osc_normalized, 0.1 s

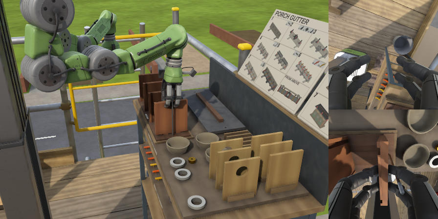R 464 -42 160, -11 -1 -99, -4 -100 2, 8, tips 19 -12 145, 18 13 146, -18 12 146, -18 -12 146. L 330 560 133, 0 0 -100, 97 26 0, 46, tips 18 31 146, 18 -31 147, -18 -31 147, -18 31 147. Base. Camera 123 -1152 685, 25 87 -43, 96 -29 -2

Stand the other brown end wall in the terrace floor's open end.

[-0.001, 0.004, -0.010, 0.000, 0.000, 0.000, 1.00, 0.000, 0.000, 0.000, 0.000, 0.000, 0.000, 0.000, 0.000, 0.000, 0.000, 0.000, 0.000, 0.000, 0.000, 0.000, 0.000, 0.000, 0.000, 0.27, 0.000, 0.000, 0.000, 0.000, 0.000, 0.000, 0.000, 0.000, 0.000, 0.000, 0.000, 0.000, 0.000, 0.000, 0.000]
